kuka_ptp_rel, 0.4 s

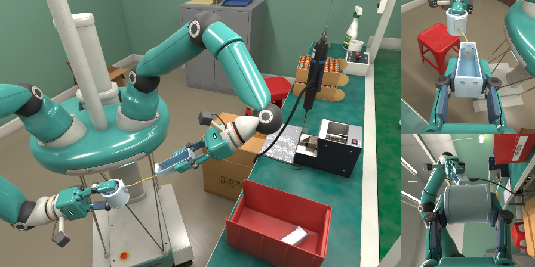R joints 6 59 115 93 78 -84, 469 42 191, 17 97 15, -3 15 -99, 52. L joints 22 38 82 32 91 56, 475 218 248, -21 -87 -45, -98 17 12, 29. Torso joints 531. Camera 950 140 696, -76 22 -61, 31 95 -5

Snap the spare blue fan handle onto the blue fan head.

R: GRIP(42.7)
L: PTP_REL {A1 -0.44, A2 0.52, A3 0.28, A4 -0.15, A5 -0.30, A6 -0.14}
L: GRIP(0.4)
